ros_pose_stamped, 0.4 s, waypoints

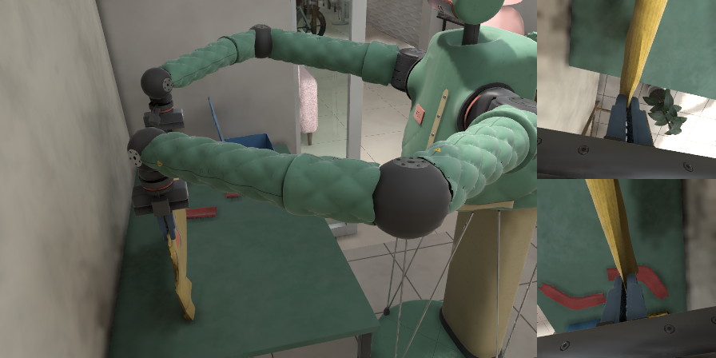R 890 -201 342, 0 0 -100, 100 -1 0, 4. L 894 235 342, 1 0 -100, -100 0 -1, 4. Base. Camera 791 1054 923, -13 -85 -50, -98 19 -7
right_pose: {position: {x: 0.8902, y: -0.2013, z: 0.3424}, orientation: {x: 0.710, y: 0.704, z: 0.002, w: 0.002}}
right_gripper: {position: 0.0038}
left_pose: {position: {x: 0.8939, y: 0.2346, z: 0.3421}, orientation: {x: -0.706, y: 0.708, z: -0.002, w: 0.003}}
left_gripper: {position: 0.0037}
base: {forward: 0.0000, left: 0.0000, turn_left: 0.000}

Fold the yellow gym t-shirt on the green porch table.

right_pose: {position: {x: 0.8472, y: -0.2004, z: 0.3055}, orientation: {x: 0.710, y: 0.704, z: 0.017, w: 0.019}}
right_gripper: {position: 0.0000}
left_pose: {position: {x: 0.8519, y: 0.2345, z: 0.3059}, orientation: {x: -0.706, y: 0.708, z: -0.018, w: 0.018}}
left_gripper: {position: 0.0016}
base: {forward: 0.0001, left: -0.0002, turn_left: 0.000}
